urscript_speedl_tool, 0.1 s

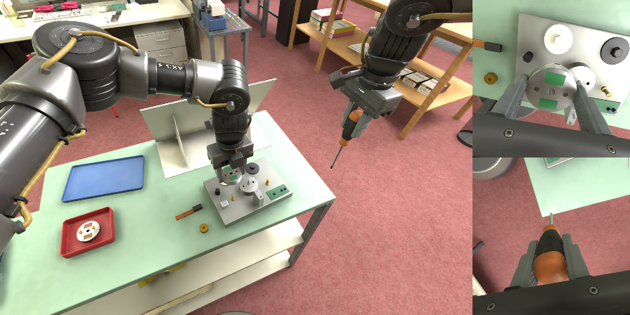R 277 369 416, 0 100 0, -35 0 94, 29. L -15 528 396, 0 100 -1, 90 0 43, 59. Base. Camera 649, 0 76 66, 100 0 0

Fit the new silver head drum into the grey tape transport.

speedl(in_tool([0.000, 0.000, 0.000, 0.00, 0.00, 0.00]), a=5) # right
rq_move(255) # right
speedl(in_tool([-0.032, 0.152, 0.031, 0.06, 0.03, -0.12]), a=5) # left
rq_move(142) # left
set_base([0.000, 0.000, 0.00])
